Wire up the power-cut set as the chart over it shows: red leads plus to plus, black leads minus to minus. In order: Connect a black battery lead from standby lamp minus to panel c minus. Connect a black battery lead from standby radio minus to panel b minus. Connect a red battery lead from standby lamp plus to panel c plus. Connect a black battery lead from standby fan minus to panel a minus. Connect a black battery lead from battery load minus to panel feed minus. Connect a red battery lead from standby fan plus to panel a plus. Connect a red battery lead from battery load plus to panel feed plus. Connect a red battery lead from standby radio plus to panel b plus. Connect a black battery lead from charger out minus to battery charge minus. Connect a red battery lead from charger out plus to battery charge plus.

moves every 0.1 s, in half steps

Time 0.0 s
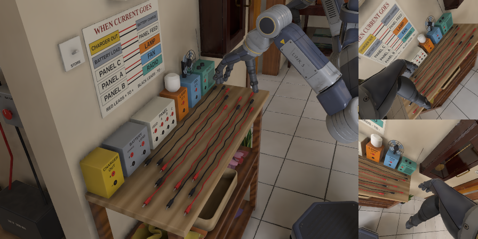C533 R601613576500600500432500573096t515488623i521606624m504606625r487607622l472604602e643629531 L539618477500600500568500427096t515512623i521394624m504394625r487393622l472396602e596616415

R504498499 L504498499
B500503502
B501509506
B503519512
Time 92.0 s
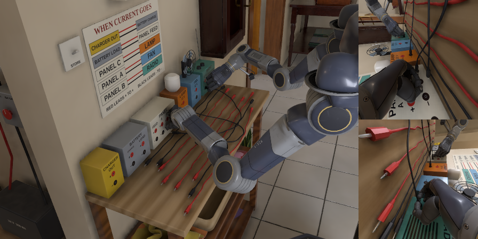C533 R524689612436569534454500411001t518534607i518556608m506544568r490540561l479540555e600653552 L477687532432562540450500414000t518458605i519449608m507455563r490457555l478458551e528657420

R493498504t501511494i502488493m500500497l500500498
R488496504t501513492i503487491m500500497r500501497l500501498
R487496505t500515491i501485490m500500497l500501498
R487498505t501516491i499484489
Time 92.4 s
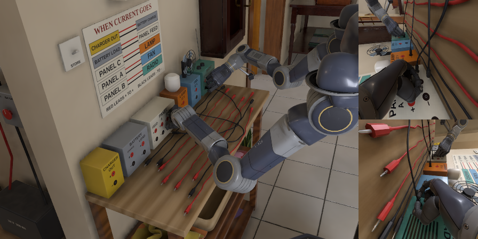C533 R524689612435569533454499411001t519535605i520557608m506544564r490541557l479540552e599651553 L477686532432562540450500414000t518458605i519449608m507455563r490457555l478458551e528657420

R485496506t501518490i502481486m500501498r500501499l500501499
R485496506l500501499
hold
R488498504i504481487r499501499
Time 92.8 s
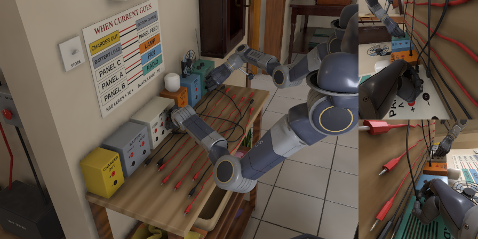C533 R523689613435569533454500411002t520534606i519557607m506545563r490542557l478541551e599651553 L477686532432562540450500414000t518458605i519449608m507455563r490457555l478458551e528657420

R494498501
R496498500
hold
hold
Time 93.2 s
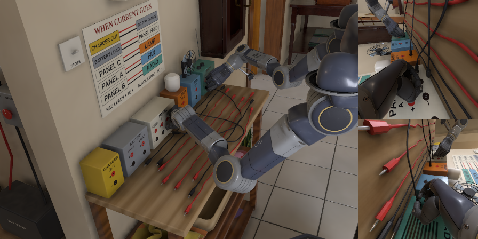C533 R523689612435568534454500411002t520534606i519557608m506545563r490542556l478542551e599651553 L477687532432562539450500414000t518458605i519449608m507455563r490457555l478458551e528657420

L504500495502496495500t502484489i504516488m500500501r500501501l501501501
L510502493500492487500t500494496i501505494m500500502r500502504l500500502
L514502493501490479500t499507501i499492499m500500506r500502507l501503505
L518502491500488475500t499512501i498487500m500501506r500502508l500502504
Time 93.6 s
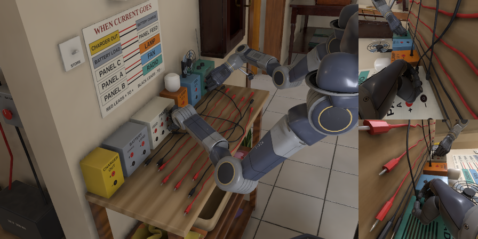C533 R523689612435569533454500411002t520534606i519557608m506545563r490542556l478542551e599651553 L480687531437569536455506411000t518460605i519445606m507455567r490459561l478460554e529658420

L519504488499486473500m500501505l500501503
L519504490501486472500t500507501i499494501m500500503r500501503l500500502
L516504492500488479500r500500502
L510502493500492487500m500500504l501500502
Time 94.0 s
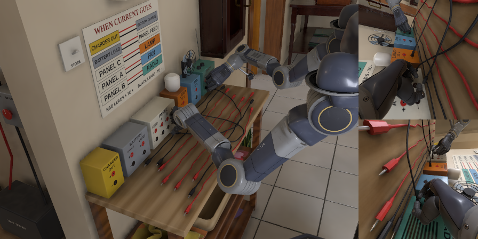C533 R523689612435568534454500411002t520534606i519557608m506545563r490542556l478542551e599651553 L484689529447579530466513407009t518470606i518436607m507456571r490460565l478460557e531659420

L504500495501496493500
Ll500500502
Ll500500501
hold
Ll501501501
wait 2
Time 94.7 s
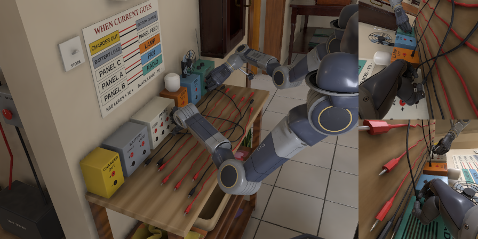C533 R523689612435568534454500411002t520534606i519557608m506545563r490542556l478542551e599651553 L484689528448580530467514407008t518470606i518436607m507456574r490460566l479461560e531660420

L500504500
L498510501
L498516501
L496518502
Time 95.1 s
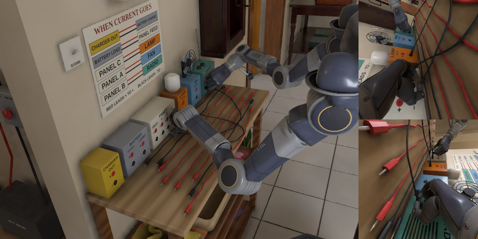C533 R523689612435568534454500411002t520534606i519557608m506545563r490542556l478542551e599651553 L484691529448580530467514407008t518470606i518436607m507456574r490460566l479461560e531660420

L498516501
L501516502
L501518502i500499501
L503518501i500498501
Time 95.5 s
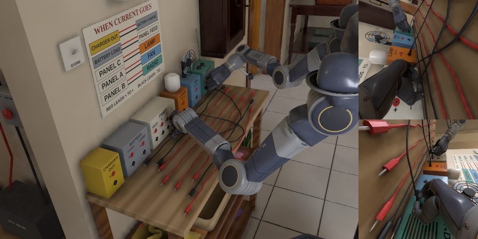C533 R523689612435568534454500411002t520534606i519557608m506545563r490542556l478542551e599651553 L483693529448580531467515407007t518470606i518438607m507456574r490460566l479461560e532660420

L503516501
L504516503i499497502
Li499496502
hold
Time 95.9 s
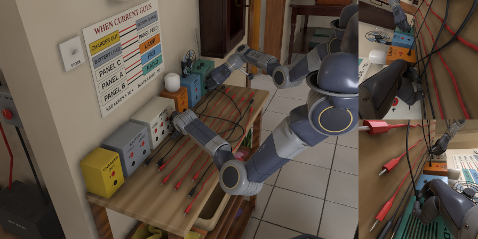C533 R523688612435568534454500411002t520534606i519557608m506545563r490542556l478542551e599651553 L483694529449580532467516407008t518470606i518438608m507456574r490460566l479461560e532660420

hold
Lt500499500i500498501
Lt500495500i500504501
hold
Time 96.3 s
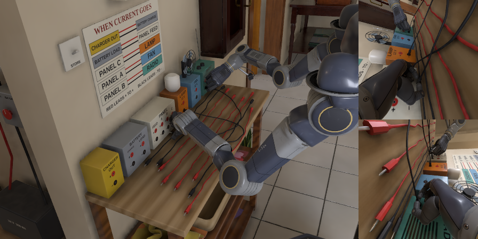C533 R523688612435568534454500411002t520534606i519557608m506545563r490542556l478542551e599651553 L483694529449580532467516407004t518467606i518441608m507456574r490460566l479461560e532660420

Lt500496500i501505500
Lt500498500i501505500
Lt501497498i501505498r500500499l500500499
Lt501488493i502512493m500500497r500500497l500500498
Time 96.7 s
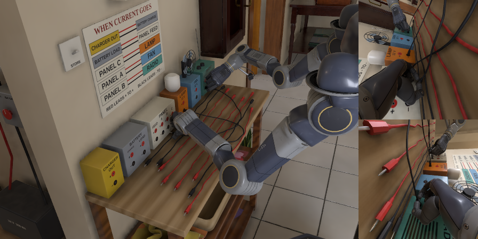C533 R523688612435568534454500411002t520534606i519557608m506545563r490542556l478542551e599651553 L484694529449580531467515407001t518467607i519444608m507456574r490460566l479461559e532660420

Lt502479487i504518487l501500497
Lt502478487i503519486m500500497r500500497
R496498502 Lm500500497r500500497l501499497
Li503520486m500500497r500500497
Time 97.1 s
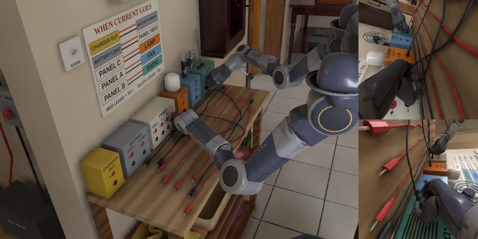C533 R523688612435568534454500411002t520534606i519557608m506545563r490542556l478542551e599651553 L484695529449580531466514407001t517466607i519444608m507456570r490460562l479461556e532660421

Lt504478486m500500497r500500497l500500498
Lm500500497r500500497l500500498
L495500498
L495496498i504520485m500500497r500499497l500499498e491492500
L495490496
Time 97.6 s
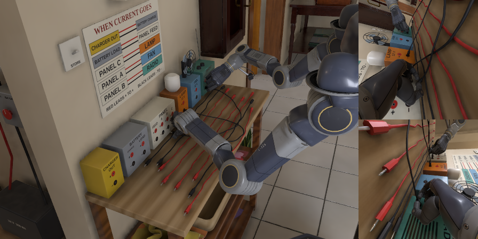C533 R523688612435568534454500411002t520534606i519557608m506545563r490542556l478542551e599651553 L484694529449580531466514407001t517466607i519445609m507456566r490460558l479460553e532660420

L495480496t503477485m500500497l500499498
L499476494
L503474494t503479487i504519487m500499498r499499499l500499499
L503482494t503483490i503515490l500499499
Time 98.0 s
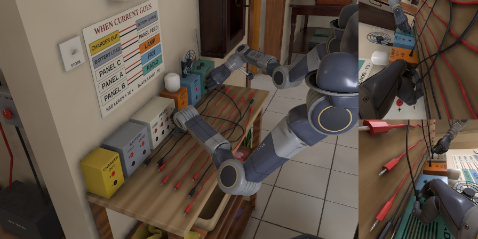C533 R523688612435569533454500411002t520534606i519557608m506545563r490542556l478542551e599651553 L484690528448580530467514407001t517466608i519445609m507456563r490459557l478459551e531660419

Lt502488493i502511493m500499499r500499499
Rt499519488 L501498497r500499499
Lr500498499
hold
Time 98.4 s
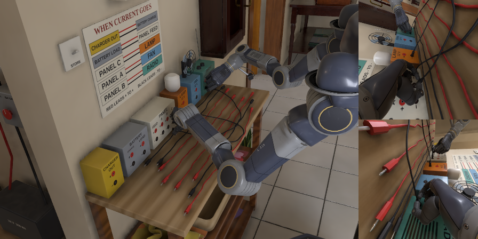C533 R523689612435568533454500411002t520534606i519557608m506545563r490542556l478542551e599651553 L484689528448580530467514407001t517466607i520445609m507455562r490457555l478458550e531660419

hold
L499500494496504502500
L498500488491510505500
L498502483486516507500
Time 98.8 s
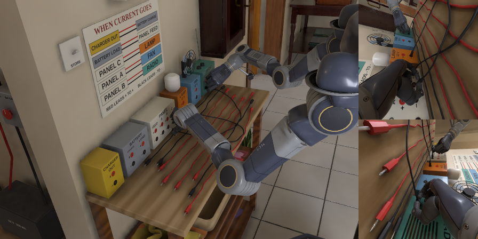C533 R523689612435568533454500411002t520534606i519557608m506545563r490542556l478542551e599651553 L484689527448580529464510407001t517466607i520445609m507455562r490457555l478458550e530659419

L497506481484520508500
L494514480488514507500
L493522483493506504500
L496522488498502501500
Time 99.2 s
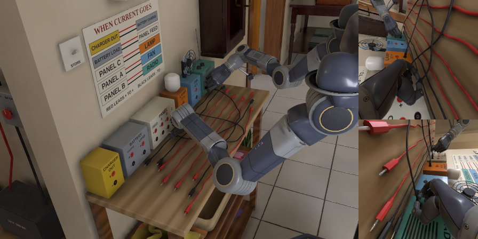C533 R523689612435568533454500411002t520534606i519557608m506545563r490542556l478542551e599651553 L483692523447580527454500411001t517466607i520445609m507455562r490457555l478458550e528657418

L499516494
L501510497
L502508499
hold
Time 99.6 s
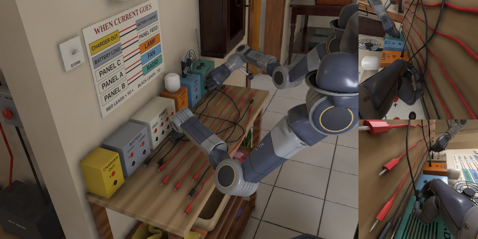C533 R523689612435568533454500411002t520534606i519557608m506545563r490542556l478542551e599651553 L483695522447580528454500411001t517466607i520445609m507455562r490457555l478458550e529658417

Lt502487493i501512492m500500501
Lt502485492i501514491
Lt503483491i502516490
Lt502486493i501513492
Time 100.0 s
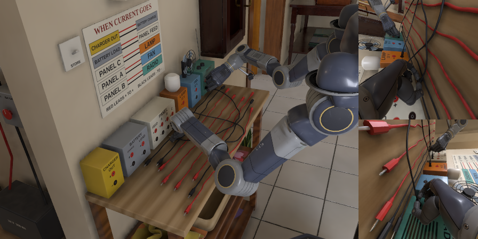C533 R523689612435568533454500411002t520534606i519557608m506545563r490542556l478542551e599651553 L483695522447580528454500411001t517466607i520445609m507455563r490457555l478458550e529658417

Lt501495498i500505498
Lt500501500i500499500
Lt500503500i500498500
Lt500504500i500496500
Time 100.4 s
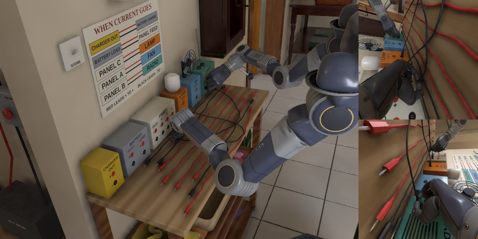C533 R523689612435568533454500411002t520534606i519557608m506545563r490542556l478542551e599651553 L483695522447580528454500411003t517467607i520444609m507455563r490457555l478458550e529658417

Lt500505500i500495500
hold
Lt500499499i499496499m500501505r500502504l501502502
Lt501497499i499498499m500502507r500504505l501502505
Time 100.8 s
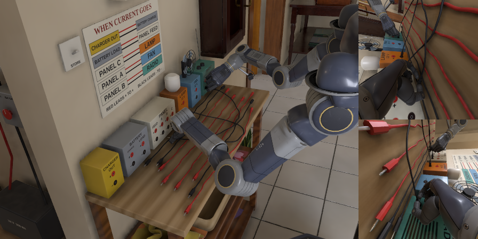C533 R523689612435568533454500411002t520534606i519557608m506545563r490542556l478542551e599651553 L483695522447580528454500411009t517471607i519439609m507455564r490457556l478459551e529658417

L499502498i499499499m500502507r500501505
L499504498m500500506r500501503l500501506
L502506499t500499500r500500502
L502506499m500500503r500500502l500500503
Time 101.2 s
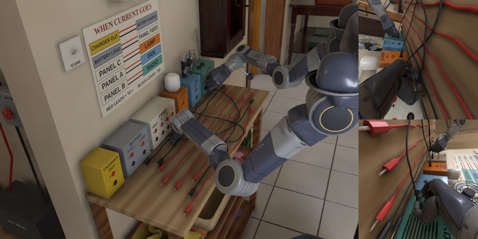C533 R523689612435568533454500411002t520534606i519557608m506545563r490542556l478542551e599651553 L483696523447580528454500411007t518469606i518438608m507456572r490460562l479461558e529658417

Lr500500502
Lr500500502
Li499499501r500500502
Lr500500502
L501504497498498501500t500496501i500503501r500500502l500500501
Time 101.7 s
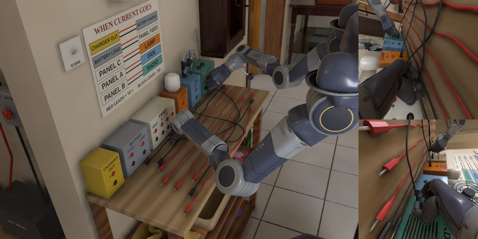C533 R523689612435568534454500411002t520534606i519557608m506545563r490542556l478542551e599651553 L483696522447580528454500411005t517468606i518438607m507457574r490459565l479461559e529658418

L499504498498488501500t500495500i500504500
L497504499500478500500i500505500
L499504498500482500500t501502500i500501500
Lt502495496i501506497m500500499r500500499l501500499
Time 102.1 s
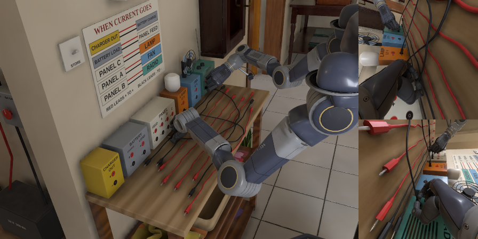C533 R523689612435568533454500411002t520534606i518557608m506545563r490542556l478542551e599651553 L483696523444580522464500407002t517466606i518441607m507457574r490460566l478461560e531660418

Lt503486492i503512493m500500497r500500497l501500497
L499504498t503481488i504517489
Lm500500497r500500497l501500497
Lt503481489i501517490m500500497r500500497l501500498
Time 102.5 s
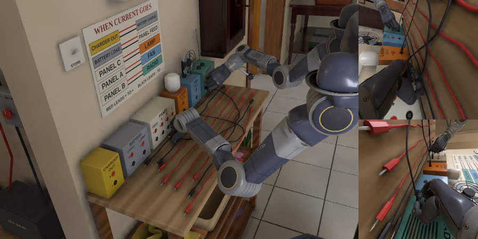C533 R523689612435568534454500411002t520534606i519557608m506545563r490542556l478542551e599651553 L483696523444580522464500407001t517465606i519442607m507457570r490460562l479461556e531660418

L501498497500508500500t503480488m500500497l500500498
L501492497500512500500m500500497r500500497l500500498
L499482498501504502500t503482488i503516490m500500497l500500498
L501474502501496502500t502486492i502512493m500500497r500499497l500499498
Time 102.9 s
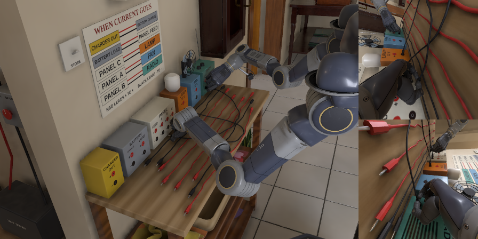C533 R523689612435569533454500411002t520534606i519557608m506545563r490542556l478542551e599651553 L483694523444580524461500408000t517465607i519442607m507457566r490460559l479460554e530659418

L504470507502502504500t501491495i501508496m500500497l500499498e488490499
L507472510504512507500m500500497r500499497l500499498e486486498
L509480513503514505500m500499498e490490503
L511490517502510504500r499499499l500499499
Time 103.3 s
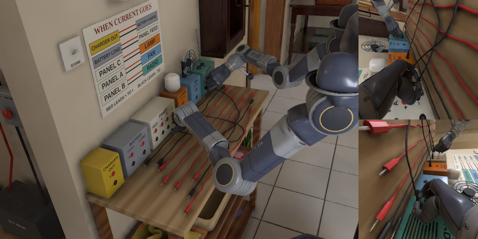C533 R523689612435568534454500411002t520534606i519557608m506545563r490542556l478542551e599651553 L484689526443577529454500411001t517465607i518442608m507456563r491459556l479459551e528657418

L510496515
L507498510
L505500504m500499500r500498499
hold
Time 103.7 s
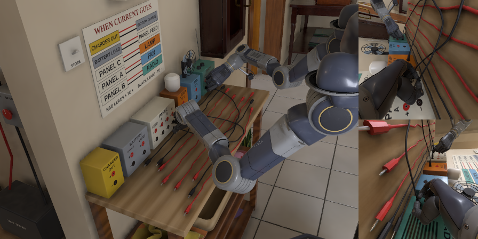C533 R523689612435568533454500411002t520534606i519557608m506545563r490542556l478542551e599651553 L486689528443577530454500411001t517465607i518442608m507455563r490457556l478458551e528657419

hold
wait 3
L494498497496506493500
L489498497491510487500
L489498501494508489500t502490494i502509495
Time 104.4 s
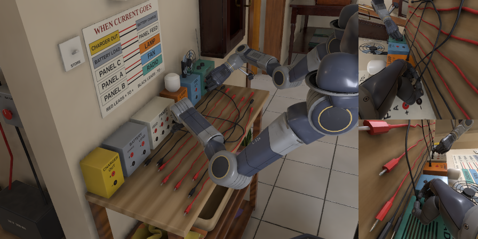C533 R523689612435568533454500411002t520534606i519557608m506545563r490542556l478542551e599651553 L484689528449581529450500414001t517465607i518442608m507455563r490457556l478458551e525654421

L494500505t502491495i502508496
L495502507499500498500
L494502505
L494500501502500504500
